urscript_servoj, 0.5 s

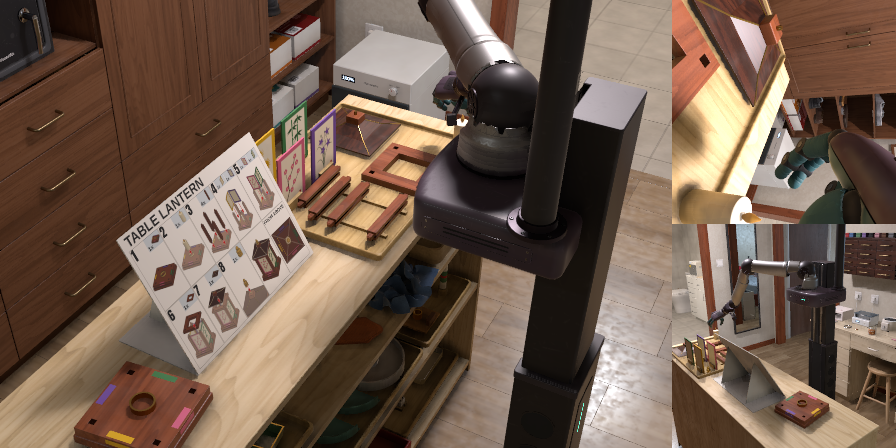R joints 50 87 -28 63 -39 -31 3, 379 -629 976, -10 -61 -78, 99 -16 0, 58, tips 15 10 124, 24 83 126, 7 83 125, -10 40 66, -21 39 60. Torso joints 980. Base. Camera -353 1294 2148, 39 -70 -60, -87 -49 0
servoj([0.8742, 1.5114, -0.4810, 1.1047, -0.6832, -0.5414, 0.0448])
rq_move(101)
set_thumb([0.015, 0.010, 0.124])
set_index([0.024, 0.083, 0.126])
set_middle([0.007, 0.083, 0.125])
set_ring([-0.010, 0.040, 0.066])
set_little([-0.021, 0.039, 0.060])
set_torso([0.980])
set_base([0.000, 0.000, 0.0000])

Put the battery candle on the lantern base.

servoj([0.9607, 1.6994, -0.4649, 0.8361, -0.7375, -0.4780, 0.1006])
set_ring([-0.010, 0.040, 0.067])
